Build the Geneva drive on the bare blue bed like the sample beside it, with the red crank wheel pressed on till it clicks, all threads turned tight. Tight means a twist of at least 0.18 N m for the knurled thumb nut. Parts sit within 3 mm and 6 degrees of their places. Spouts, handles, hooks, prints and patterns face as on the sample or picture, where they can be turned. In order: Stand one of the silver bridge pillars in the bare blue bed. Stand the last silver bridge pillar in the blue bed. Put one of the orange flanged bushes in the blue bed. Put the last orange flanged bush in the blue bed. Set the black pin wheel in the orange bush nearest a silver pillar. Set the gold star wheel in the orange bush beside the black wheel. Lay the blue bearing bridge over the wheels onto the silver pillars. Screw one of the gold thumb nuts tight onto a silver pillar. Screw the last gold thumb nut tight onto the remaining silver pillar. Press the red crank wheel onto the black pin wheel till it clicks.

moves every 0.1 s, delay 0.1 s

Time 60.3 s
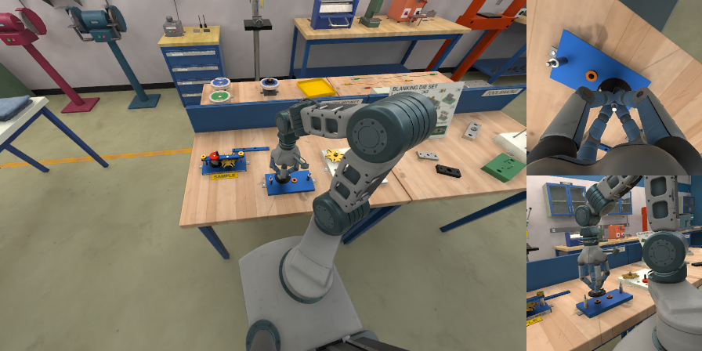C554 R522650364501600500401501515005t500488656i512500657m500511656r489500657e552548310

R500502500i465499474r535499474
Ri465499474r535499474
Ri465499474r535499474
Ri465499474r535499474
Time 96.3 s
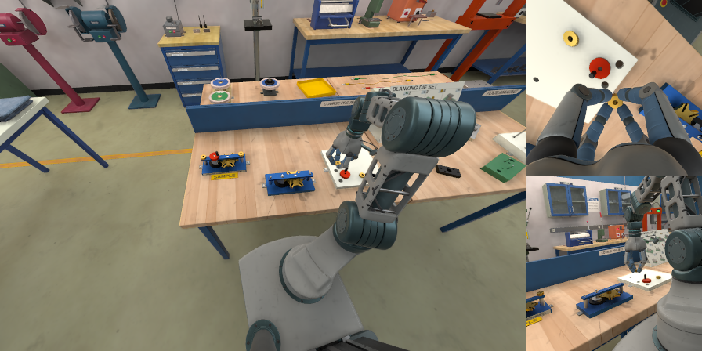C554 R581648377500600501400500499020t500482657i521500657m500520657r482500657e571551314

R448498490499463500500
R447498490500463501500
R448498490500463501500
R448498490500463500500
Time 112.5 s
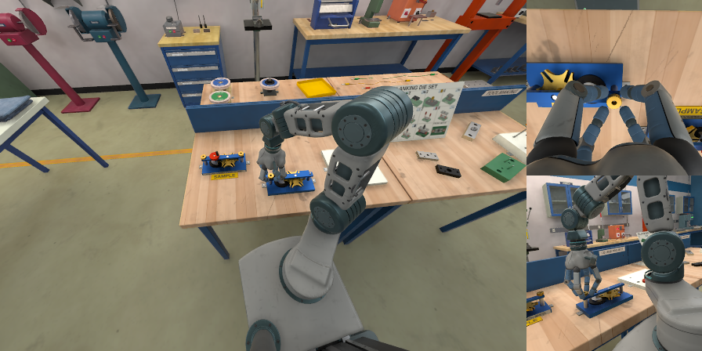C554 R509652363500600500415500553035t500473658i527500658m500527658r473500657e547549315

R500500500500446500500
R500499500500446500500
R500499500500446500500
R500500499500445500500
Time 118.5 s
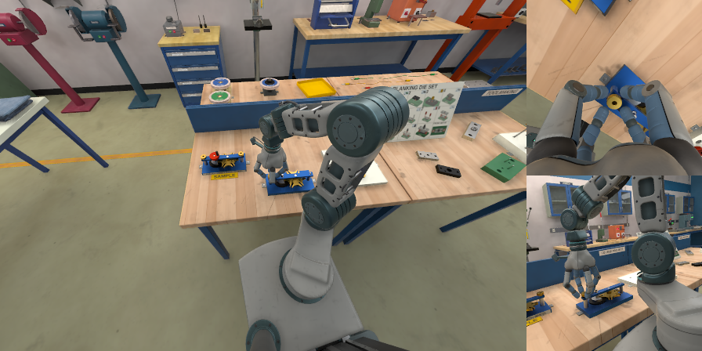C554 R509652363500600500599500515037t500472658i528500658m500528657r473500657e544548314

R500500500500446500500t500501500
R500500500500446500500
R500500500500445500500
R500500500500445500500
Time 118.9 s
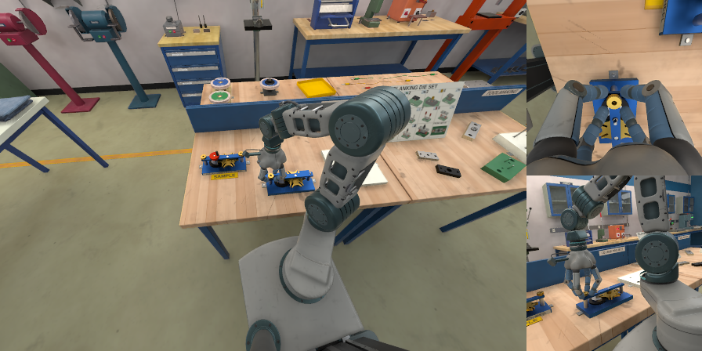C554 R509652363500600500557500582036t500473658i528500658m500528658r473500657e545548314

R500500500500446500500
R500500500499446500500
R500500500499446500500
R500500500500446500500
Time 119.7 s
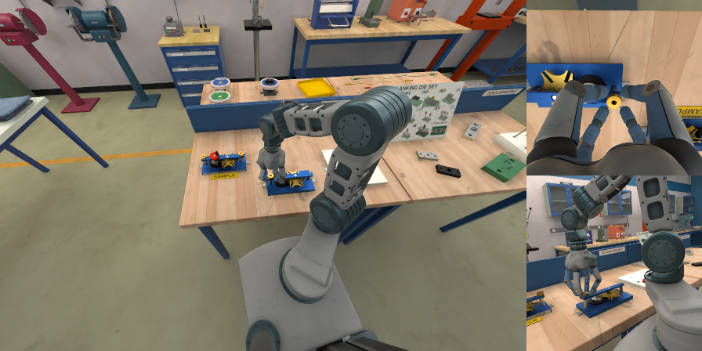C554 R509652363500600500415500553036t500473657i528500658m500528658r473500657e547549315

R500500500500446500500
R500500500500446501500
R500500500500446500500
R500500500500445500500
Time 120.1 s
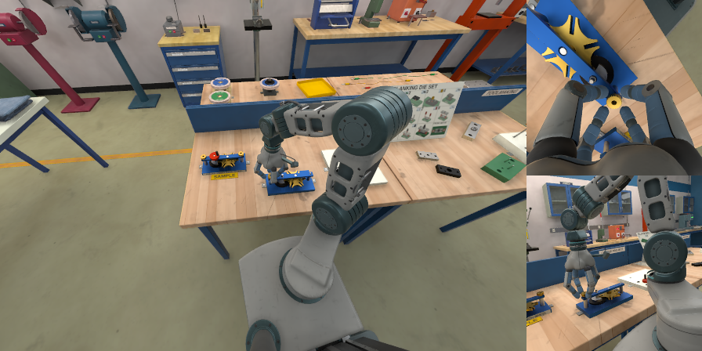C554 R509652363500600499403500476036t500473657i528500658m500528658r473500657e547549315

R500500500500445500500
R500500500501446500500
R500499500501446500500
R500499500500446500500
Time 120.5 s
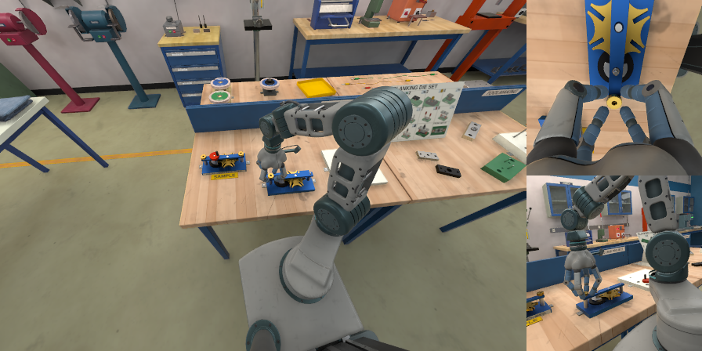C554 R509652363500600500451500413036t500473657i528500658m500528658r473500657e547549315

R500500500500447500500
R500500500500456500500
R500500499500467500500
R500500500500482500500
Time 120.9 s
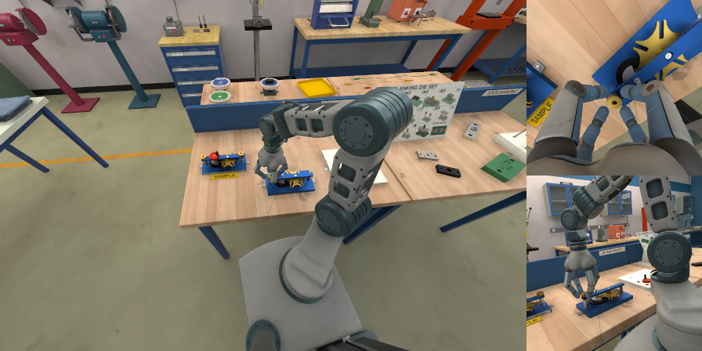C554 R509652363500600500523500403036t500473657i528500658m500528658r473500657e548549315

R500500500500494500500
hold
hold
R501500500500502500500t500505500i494500500m500494500r505500500
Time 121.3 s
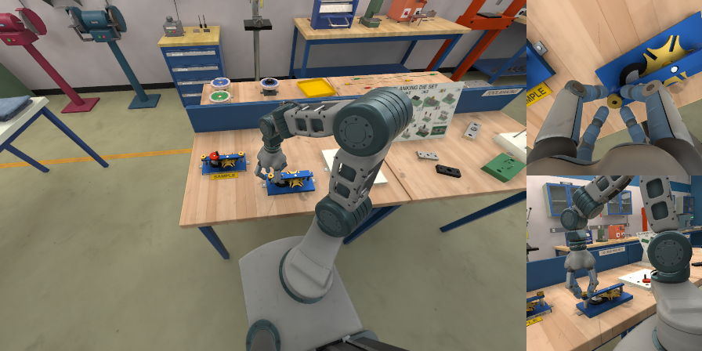C554 R509652363500600500539500408036t500473657i528500658m500528658r473500657e548549315

R501500500500505500500
R500500500500513500500t500505500m500494500r505500500
R499500500500522500500t500505500i494500500m500494500r505500500
R500500500500536500500t500505500i494500500m500494500r505500500e503502500
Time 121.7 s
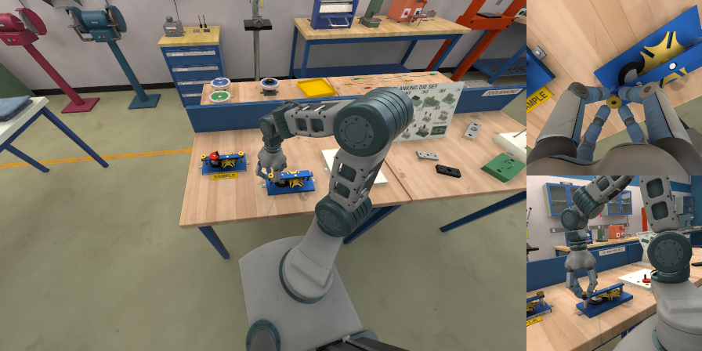C554 R509652363500600500530500405026t500478658i523500658m500522658r477500657e548549315

R500500500500548500500t500501500i497500500m500499500r505500500
R500500500500554500500t500503499i495500498m500495498r503500499
R500501500500555500500t500507496i490500495m500489494r510500495
R500501500500555500500t500511494i483500491m500483491r516500491
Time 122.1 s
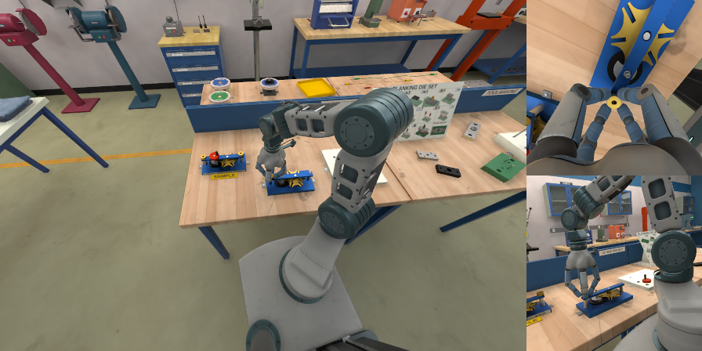C554 R509652363500600500466500406023t500479658i521500659m500521659r480500658e548550316

R500500500500556500500t500512494i482500490m500482490r517500491
R500500500500556500500m500482491
R500500500500555500500i483500491
R500500500500555500500
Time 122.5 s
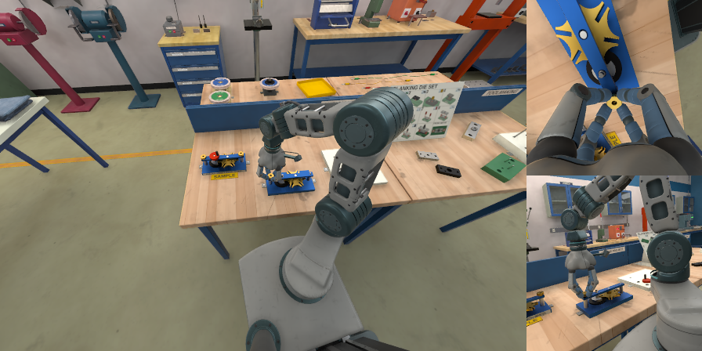C554 R509652363500600500408500461020t500481657i519500658m500519657r481500657e548549315

R500500500499555500500
R500500500500556500500
R500500500500556500500
R500500500500555500500
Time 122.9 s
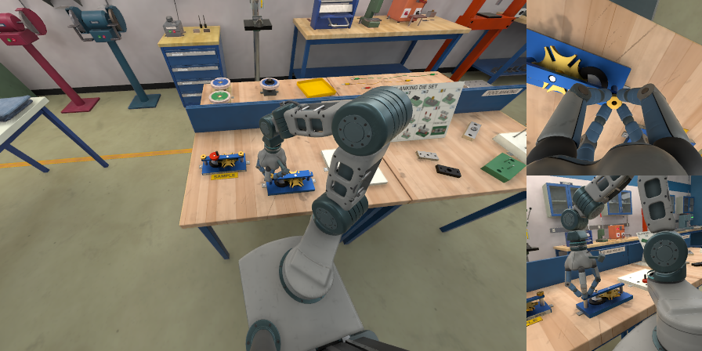C554 R509652363500600500409500541020t500481657i519500657m500519658r481500657e547549315

R500500500500555500500
R500500500500555500500e501500501
R500500500500556500500
R500500500500556501500
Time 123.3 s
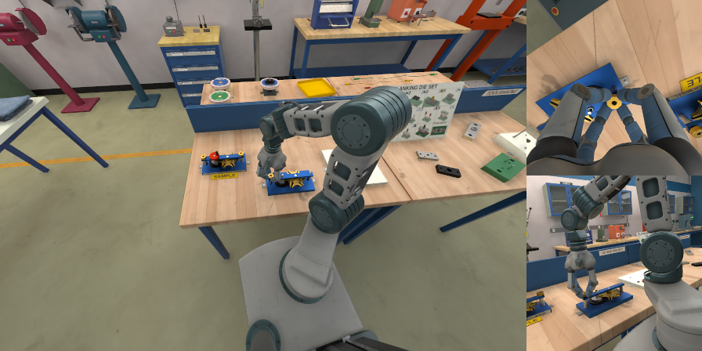C554 R509652363500600500468500595020t500481657i519500657m500519658r481500657e547549315

R500500500500555500500
R500499500500555500500
R500500500500556500500
R500500500500556500500
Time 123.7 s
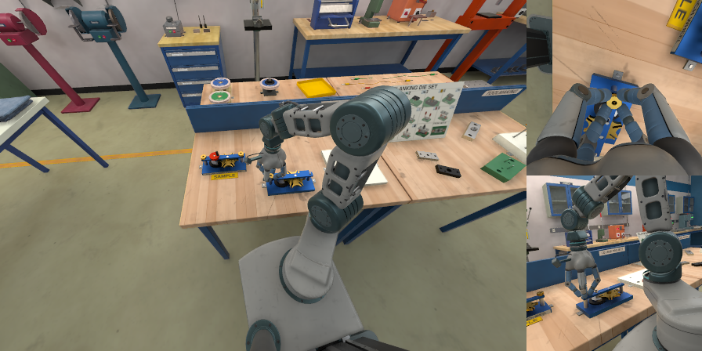C554 R509652363500600500548500588020t500481657i519500658m500519658r481500657e546549315

R500499500500555500500
R500500500500555500500
R500500500500555500500e500500499
R500499500500555500500
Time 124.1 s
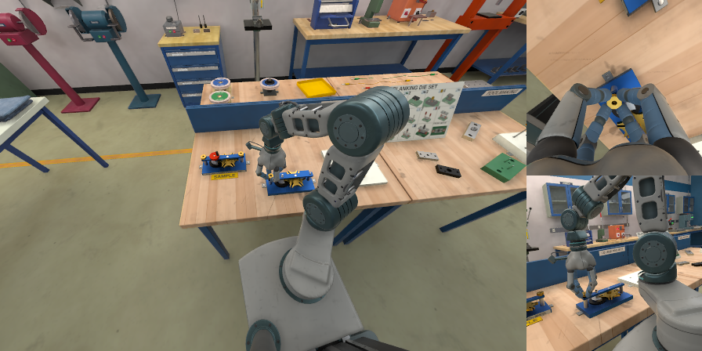C554 R509652363500600500597500525020t500481657i519500657m500519658r481500657e544548314

R500499500500554500500
R500500500500545500500
R500500500500534500500
R500499500500519500500
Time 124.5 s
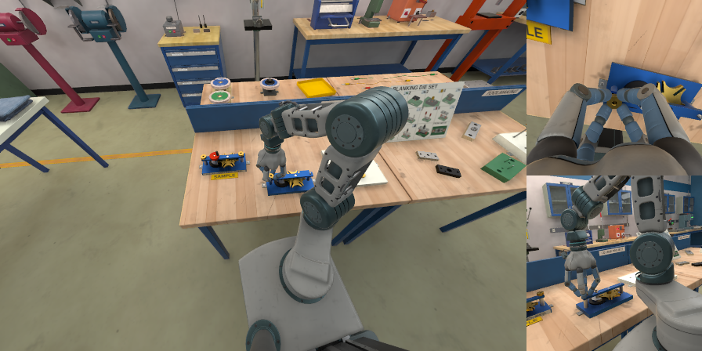C554 R509652363500600500587500451020t500481657i519500658m500519658r481500657e544548313

hold
Rt500509496i485500493m500485493r514500493
Rt500507497i488500494m500488494r512500494
hold
R500500500
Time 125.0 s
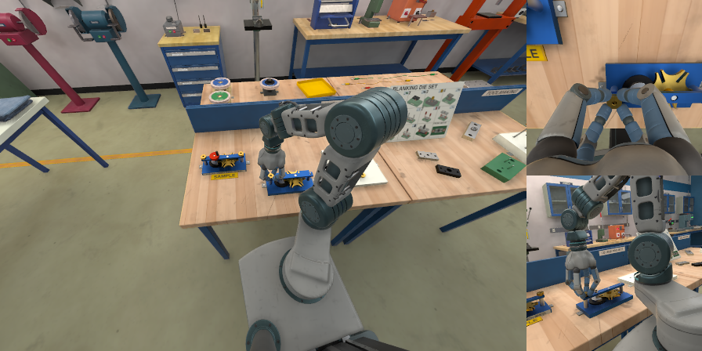C554 R509652363500600500578500437020t500480657i520500658m500520658r481500657e543548313

R500500500500498500500t500504498i494500497m500493497r506500497
R500500500500494500500t500501500i499500500m500499500r501500500
R500500500500487500500t500498500i502500500m500502500r498500500
R500500500500477500500t500496500i504500500m500504500r496500500
R500500500500465500500t500493499i507500499m500507499r493500499
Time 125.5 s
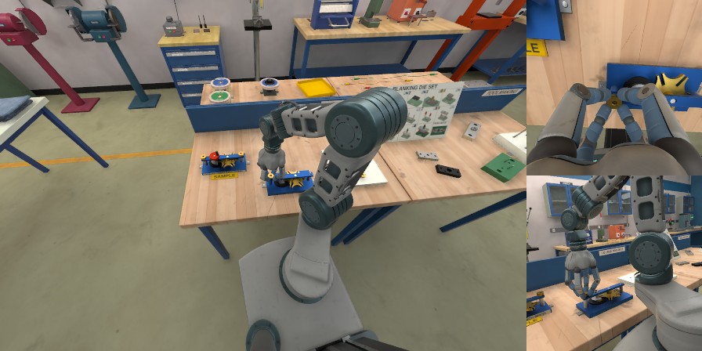C554 R509652363500600500584500445023t500479658i521500658m500521658r479500658e543548313

R500500500500454500500t500494500r494500500
R500500500500448500500t500497500i503500500m500504500r496500500
R500500500500446501500m500501500
R500500500500446501500
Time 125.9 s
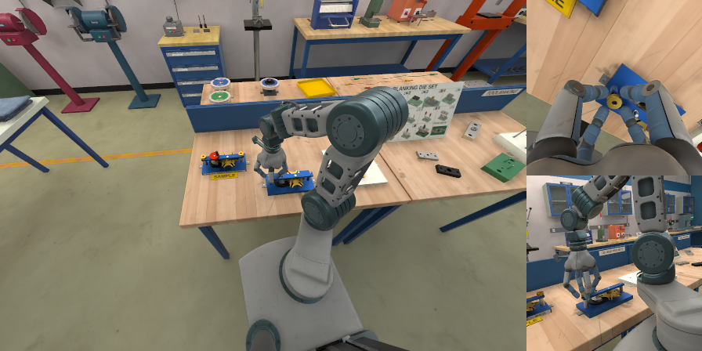C554 R509652363500600500600500505036t500473657i527500657m500527657r473500657e544548314

R500500500500446500500
R500500500500446500500
R500500500500446500500
R501500500500446500500
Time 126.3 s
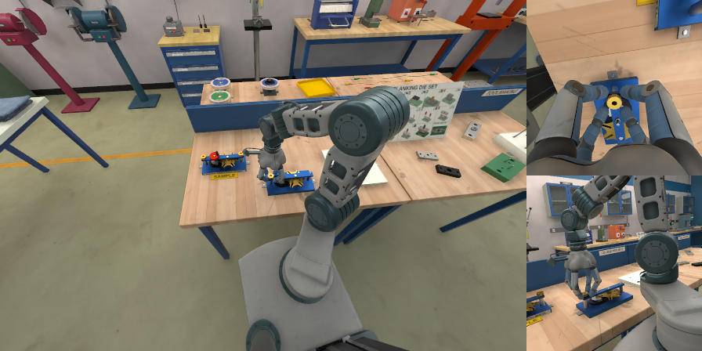C554 R509652363500600500565500576036t500473657i527500658m500527658r473500657e545548314

R500500500500445500500
R499500500500445500500
R500500500500446500500
R500499500500446500500
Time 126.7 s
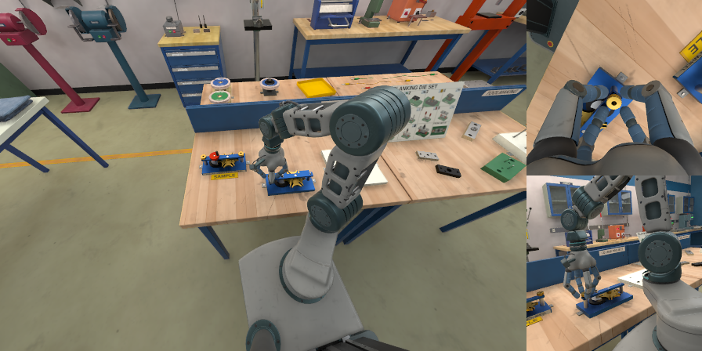C554 R509652363500600500490500599036t500473657i527500658m500527658r473500657e546549315

R500499500500446500500
R500500500500446500500
R500501500500445500500
R500500500500445500500
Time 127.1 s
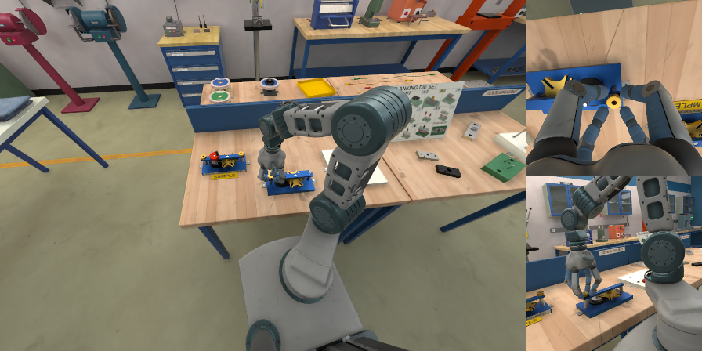C554 R509652363500600500421500562036t500473657i527500658m500527658r473500657e547549315

R500500500500446500500
R500500500500446500500
R500500500500446500500
R500500500500446500500
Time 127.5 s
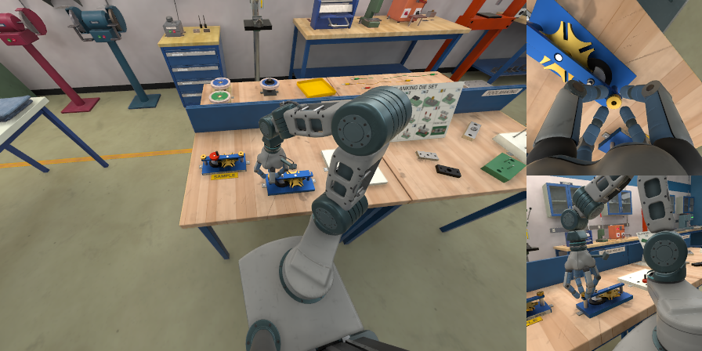C554 R509652363500600500401500486036t500473657i527500658m500527658r473500657e547549315

R500500500500446500500
R500500500500445500500
R500500500500445500500
R500499500500446501500
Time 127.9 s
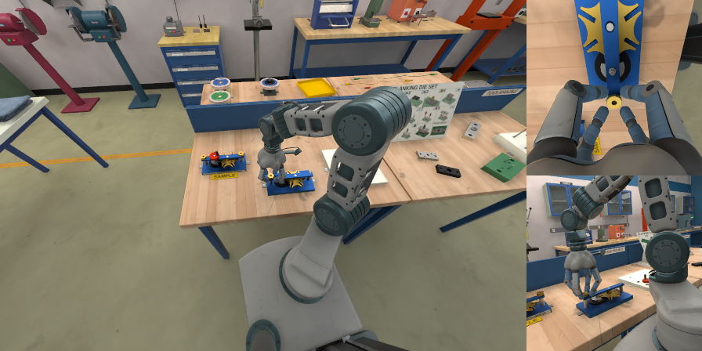C554 R509652363500600500442500418036t500473657i527500658m500527658r473500657e547549316

R500499500500446501500
R500500500501451500500
R500500500501461500500
R500500499500475500500
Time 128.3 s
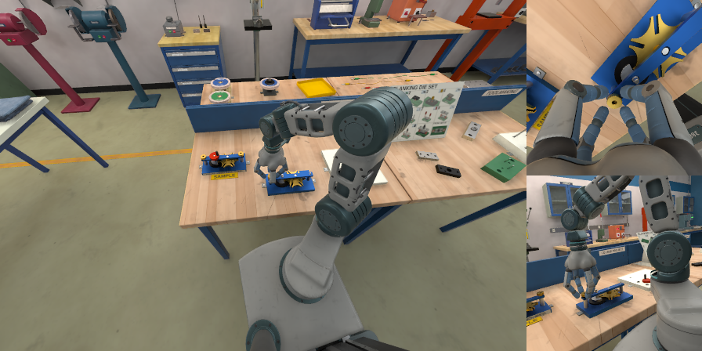C554 R509652363500600500516500401035t500473657i527500658m500527658r473500657e548549316

R501500500500489500500
R500500500500497500500
R500500500
hold
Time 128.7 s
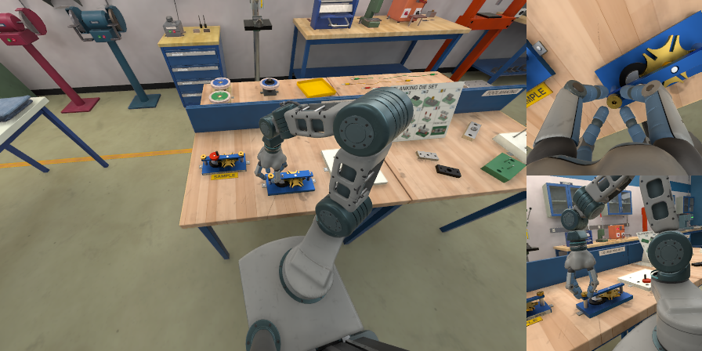C554 R509652363500600500539500408035t500473657i527500658m500527658r473500657e548549315

R500500500500502500500t500504500i495500500m500495500r505500500
R500500500500503500500
R500500500500508500500t500504500i494500500m500495500r505500500
R500500500500516500500t500504500i494500500m500495500r505500500
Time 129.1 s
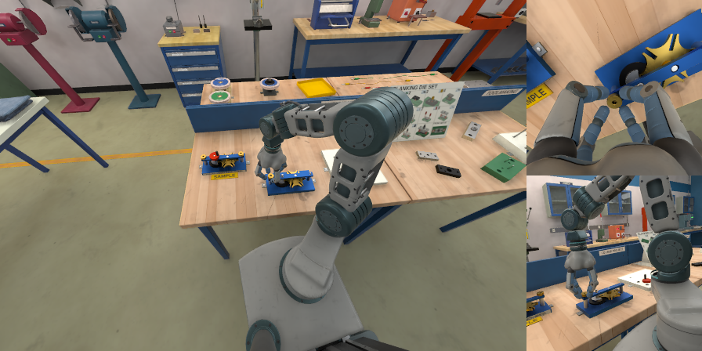C554 R509652363500600500537500407030t500476657i524500658m500524658r476500657e548549315

R500500500500529500500t500504500i494500500m500495500r505500500e502502501
R500500500500543500500t500504500i500500499m500498500r505500500
R500500500500552500500t500501499i494500497m500496498r503500498
R500501500499555500500t500506497i488500494m500489495r510500495
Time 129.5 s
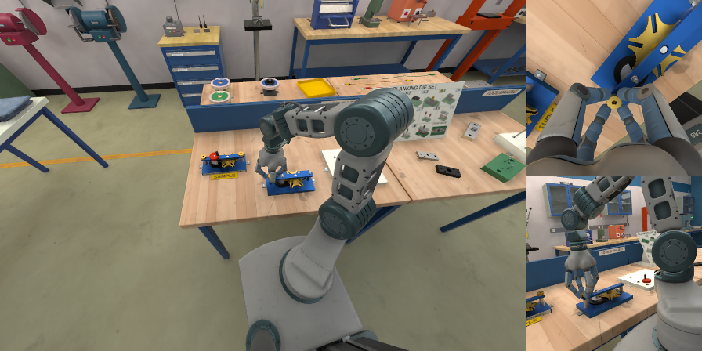C554 R509652363500600500496500400024t500479658i521500659m500521658r479500658e548550316

R500500500500555500500t500509495i482500491m500483491r516500491
R500500500500555500500t500510495i481500491m500483491r517500491
R500500500500556500500i482500491
R500499500500556500500r516500492
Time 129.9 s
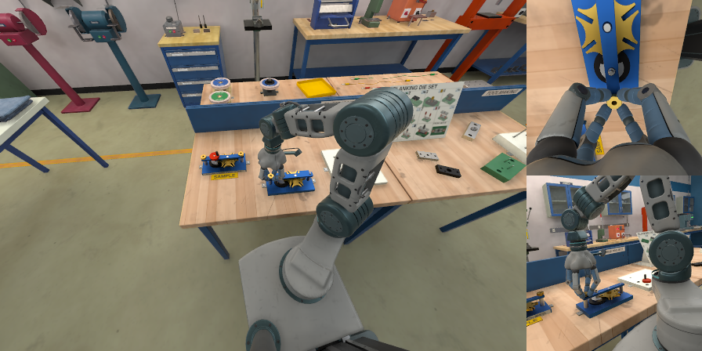C554 R509652363500600500424500435021t500480657i520500657m500520657r480500657e548550316

R500499500500555500500
R500499500499555500500
R500499500499555500500
R500499500500556500500
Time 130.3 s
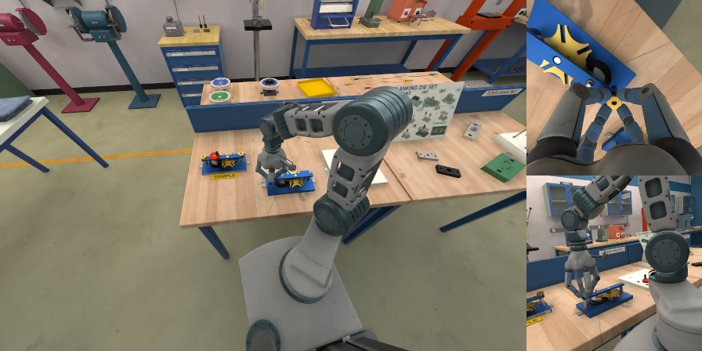C554 R509652363500600500401500511021t500480657i520500657m500520657r480500657e547549315

R500499500500556500500
R500499500500555500500e501501500
R500499500500555500500
R500499500500555500500
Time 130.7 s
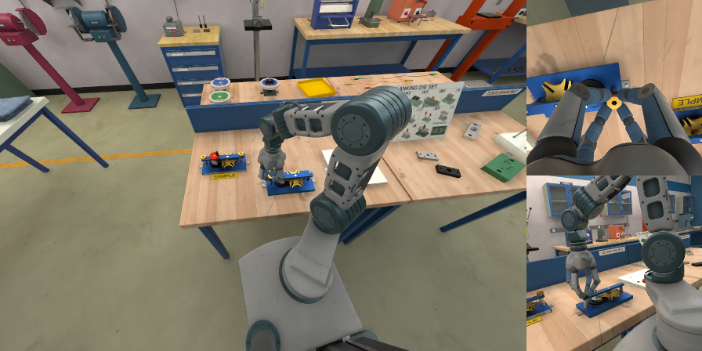C554 R509652363500600500441500580021t500480657i520500657m500520657r480500657e547549315

R500499500500556500500
R500499500500556500500
R500499500500555500500
R500499500500555500500
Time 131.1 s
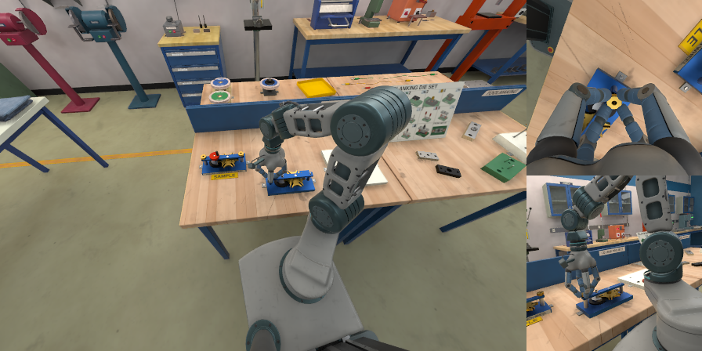C554 R509652363500600500519500598021t500480657i520500657m500520657r480500657e546549315

R500499500500555500500
R500499500500556500500e500500500
R500499500500556500500
R500499500500555500500
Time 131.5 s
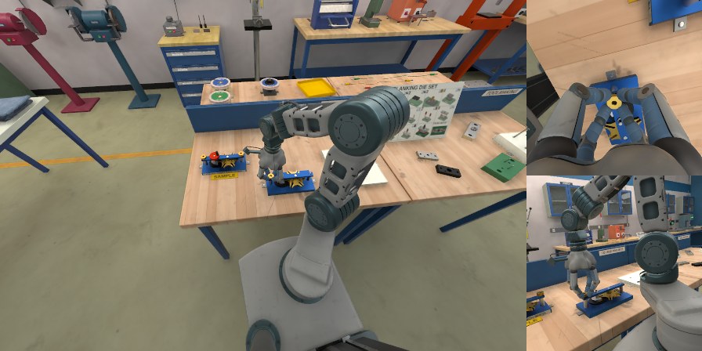C554 R509652363500600500585500553021t500480657i520500657m500520657r480500657e545548314

R500499500500555500500
R500499500500555500500
R500499500500550500500
R500499500500540500500
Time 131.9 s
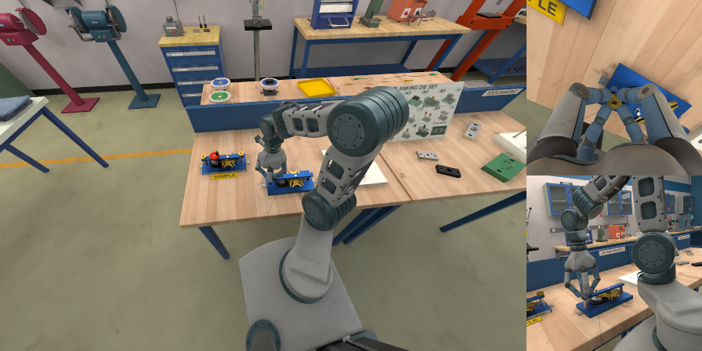C554 R509652363500600500597500474021t500480657i520500657m500520657r480500657e544548314

R500499500500526500500
R500499500500512500500
Rt500507497i485500493m500486493r514500493
Rt500508496i484500492m500484492r516500492
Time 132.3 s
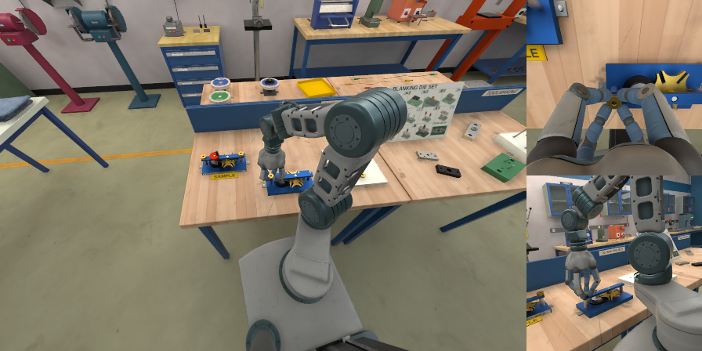C554 R509652363500600500578500437021t500480656i520500657m500520657r480500657e543548313

Ri483500492m500483492
Rt500509496
hold
R500498500
hold
R500498500t500507497i485500493m500486493r514500493
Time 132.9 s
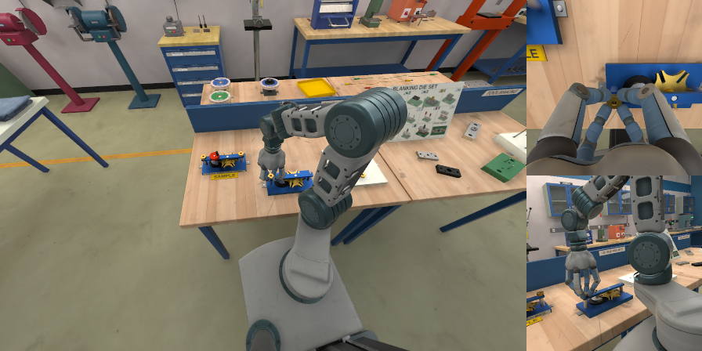C554 R509652363500600500578500437021t500480657i520500658m500520657r480500657e543548313

Rt500505497i488500494m500488494r512500494
hold
R500498500500499500500t500504498i491500496m500491496r509500496
R500498500500496500500t500502500i497500499m500497499r503500499
R500498500500492500500t500499500i501500500m500501500r499500500
R500498500500483500500t500497500i503500500m500503500r497500500
